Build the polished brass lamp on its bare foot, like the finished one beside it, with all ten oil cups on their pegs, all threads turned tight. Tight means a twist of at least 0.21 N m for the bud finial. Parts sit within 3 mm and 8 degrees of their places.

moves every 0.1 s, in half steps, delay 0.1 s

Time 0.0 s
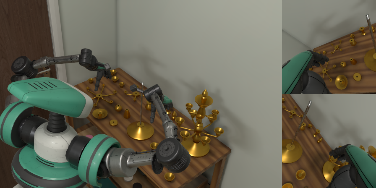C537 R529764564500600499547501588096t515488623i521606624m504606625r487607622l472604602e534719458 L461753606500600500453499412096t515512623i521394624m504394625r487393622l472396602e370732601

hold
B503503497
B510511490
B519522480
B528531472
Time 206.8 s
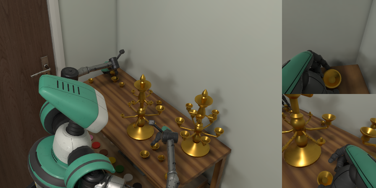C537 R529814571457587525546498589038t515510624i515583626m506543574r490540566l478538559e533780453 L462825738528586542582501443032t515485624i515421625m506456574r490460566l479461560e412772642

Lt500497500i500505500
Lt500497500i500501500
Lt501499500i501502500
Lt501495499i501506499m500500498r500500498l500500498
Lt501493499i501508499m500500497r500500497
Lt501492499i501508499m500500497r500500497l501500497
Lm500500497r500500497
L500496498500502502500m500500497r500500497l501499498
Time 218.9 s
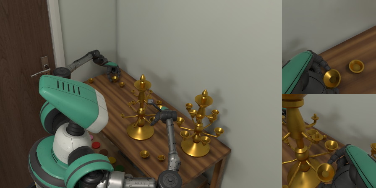C537 R528795586457587526547497588033t515513624i515578626m506544563r489542557l478541552e536773469 L467825720518597481423502436028t515484624i515424625m506456574r490460566l478461560e402772641

Rm500500506l501498503 Lt500493499i501507499m500500497r500500497
Rm500500506l501499505 Lt500491499i501508499m500500497r500500497l501499497
Rm500500505r501498504 Lm500500497r500500497
R502496498l500500503 L500494498m500500497r500500497l500500498
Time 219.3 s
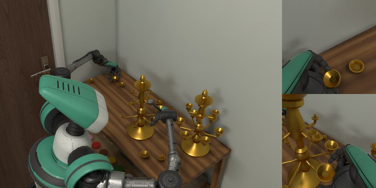C537 R528795586457587526547497588038t515510624i515583626m506544571r490541561l479539556e536773469 L467825720518597481423502436027t515483624i515425625m506456571r490460563l479460557e402772641

R515488489m500500502r500499503 L499478490500502500500m500500497r500500497l500500498
R530480476500502500500m500500501r500500502l500500502 L500458476500506500500
R536478453500504500500 L504440448500510500500t501492499i501508499m500500497r500499497l501499498
R528484432500504500500t500503500i500498500r500501502 L510432425500512500500
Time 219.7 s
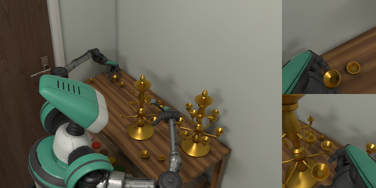C537 R532792583457587526547497588039t515510624i515583626m506544574r490540565l478539559e536772467 L467820717517597481421502438027t515483624i515425625m506456568r490460560l479460554e399771640

R505504412500504502500t500505500i500496500e489504415 L517436409500512500500m500500497r500499498l500499498
R486526405500504502500i500496500e480508400 L524442402500510500500
R481550408t500499500i500499500 L530450398500510500500
R489566417t500504500i500495500m500500499r500500499l501500499 L536454401498510498500m500499499r500499499
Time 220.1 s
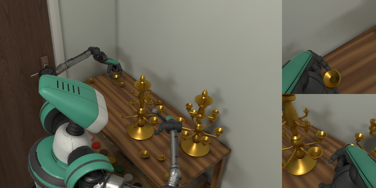C537 R532794565458586528550497586033t515514624i515580626m506544574r490540566l478539560e533773451 L471808698516597480417502444027t515483624i515425625m506456564r490458558l478459552e386770636

R507580436498496502500t500501500i500498500m500500501r499500500l501500500 L540456401498510500500
R526582456498494502500t500502500i500497500m500500501 L544458401498510500500e486504495
R532568476498494500500t500501500i500500499 L546458401498510500500e494504498
R527548488498496500500 L546460403498508500500e502502502
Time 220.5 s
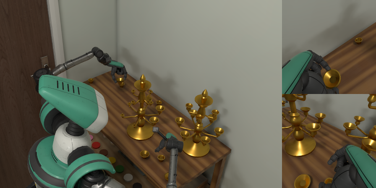C537 R534810553457586526548498588030t515515624i515577626m506544575r490540566l479539560e528779437 L479799678515597479413502450027t515483624i515425625m506455564r490458557l478459552e380770634

R514520497i500501500r501500500 L546460403498508500500e506496504
R504508498 L544464399498508500500e510496505
L542466397e513494507
L538474395500506500500e515496507
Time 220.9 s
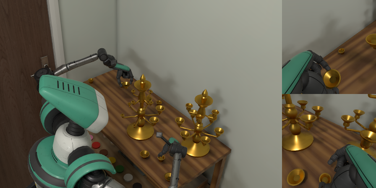C537 R537815552456586525547498588029t515516624i515578625m506544575r490540566l479539560e527781437 L488791657514597478411502455027t515483624i515425625m506455564r490458557l478459552e381770634

L534482396
L528490402498506500500
L518498419
L509502443
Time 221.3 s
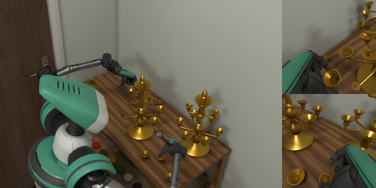C537 R537815552456587525547499588029t515516624i515578625m506544575r490540566l479539560e527781437 L495788636513597477409502458027t515483624i515425625m506455564r490458557l478459552e385769636

L502502470
hold
hold
hold
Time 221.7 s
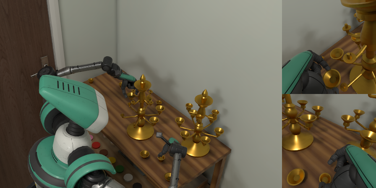C537 R537815552456587525547498588029t515516624i515578625m506544575r490540566l479539560e527781437 L495789631513596477409502458027t515483624i515425625m506455564r490458557l478459552e385769636

L495500490
L492502479
L488504473502500498500
L488504475
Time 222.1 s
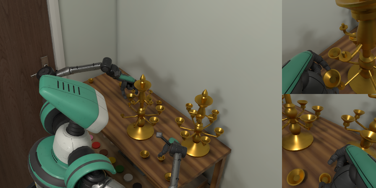C537 R537815552456587525547498588029t515516624i515578625m506544575r490540566l479539560e527781437 L494789628513596477409502458027t515483624i515425625m506455564r490458557l478459552e385769636

L493506483
L498508494
L500510498
hold
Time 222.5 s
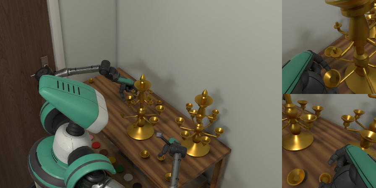C537 R537815552456587525547498588029t515516624i515578625m506544575r490540566l479539560e527781437 L493791625514596478409503458027t515483624i515425625m506455564r490458557l478459552e383769635

L498502500
hold
hold
Lt502492499i500508499
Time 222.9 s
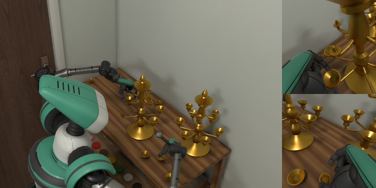C537 R537815552456587525547498588029t515516624i515578625m506544575r490540566l479539560e527781437 L493792625514596477409503458027t515483624i515425625m506455564r490458557l478459552e382769635

R500502500 L500500500
R500524500 L500502500
R500548502500498500500 L500506500
R498556502 L500508500
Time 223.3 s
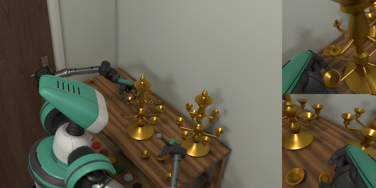C537 R537818552456587525547498588029t515516624i515578625m506544575r490540566l479539560e527782437 L493792625514596477409503458027t516483624i515425625m506455564r490458557l478459552e382769635

R500548500t500503500i500497500e498510500 L500508500t500494499i501506499
R500530498t500505500i500495500 Lt500498500i500502500
R500512500i500495500 Lt500501500i500499500
R500504500t500504500i500495500 Lt500501500i500499500
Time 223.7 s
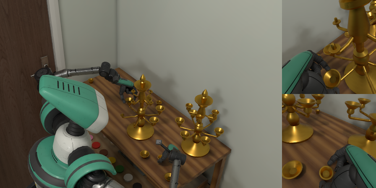C537 R537826552456587524546499589024t515519624i515574625m506544575r490540566l479539560e527785437 L493794625514596477409503458028t516483624i514424625m506455564r490458557l478459552e382769635

Rt500504500i500495500 Lt500502500i500498500
Rt500504500i500495500 Lt500503500i500498500
Rt500501500i500499500 Lt500506500i500494500m500500502r500501501l500500501
Rt500504499i500496499m500500499r500500499l500500499 Lt499504500m500501505r500501502
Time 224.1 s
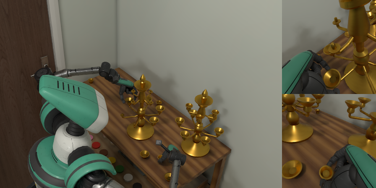C537 R537827552456587524546499589019t515522625i515570626m506544575r490540566l479539560e527785437 L493794625514596477409503458032t516486624i514422625m506455564r490458557l478459552e382769635

Rt500508498i501491498m500500497r500500497l500500497 Lm500500506r500501506l501503503
Lm500500506r500501505l501502505
Rm500500497r500500497l501500497 Lm500500505
R498494500t501508499m500500497r499500497 L500496500500502500500m500501504r500500502l500500503
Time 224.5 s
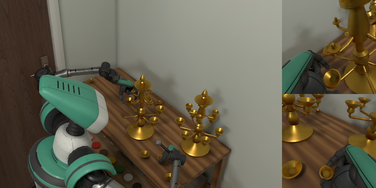C537 R537827552456587524546499589018t515523624i515569625m506544572r491540563l479539557e527785437 L493794625514596477409503458038t515490624i514417625m506456571r490459563l479461556e382769635

R498478500500502500500m500500497l501500498 L497484510496506498500r500500502
R498454500500504500500m500500497r500500497l500500498 L498470524494510498500m500500501r500500502l500500502
R494426498500506500500 L513462543492512497500r500500502
R490406497m500500497r500501497l500501498 L534464557490512497500t500497500i501503500
